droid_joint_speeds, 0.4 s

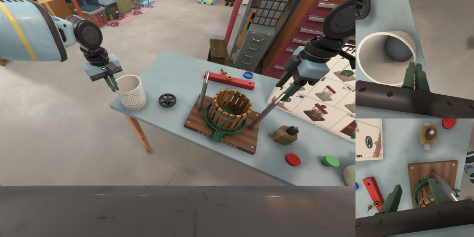R joints 133 60 -97 98 97 -94 -35, 521 -361 947, 0 0 -100, -96 29 0, 60. L joints -41 145 58 79 110 -74 72, 603 269 884, 0 0 -100, -57 82 0, 4. Torso joints 360. Base. Head 0 56. Camera 201 0 1249, 56 0 -83, 0 -100 0

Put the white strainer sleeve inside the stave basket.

[0.10, -0.03, 0.09, -0.06, 0.08, -0.17, -0.01, 0.45, 0.14, 0.00, 0.03, 0.00, 0.08, -0.14, -0.02, 1.00, 0.000, 0.000, 0.000, 0.000, 0.00, 0.00]
